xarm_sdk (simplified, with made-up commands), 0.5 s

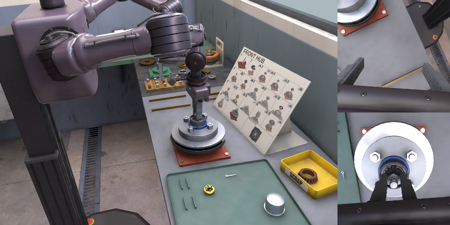R 459 -114 152, 0 0 -100, -3 100 0, 23. L 434 143 189, -18 -30 -94, -84 54 0, 110. Base. Camera 199 -1010 705, 15 85 -50, 98 -21 -7
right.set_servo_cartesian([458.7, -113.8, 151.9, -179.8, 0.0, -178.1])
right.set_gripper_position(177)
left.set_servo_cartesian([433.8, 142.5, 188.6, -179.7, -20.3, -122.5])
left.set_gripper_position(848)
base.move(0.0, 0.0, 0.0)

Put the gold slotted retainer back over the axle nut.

right.set_servo_cartesian([459.8, -112.4, 152.1, -179.8, 0.3, -178.3])
right.set_gripper_position(293)
left.set_servo_cartesian([434.0, 143.1, 188.5, -179.7, -20.3, -122.5])
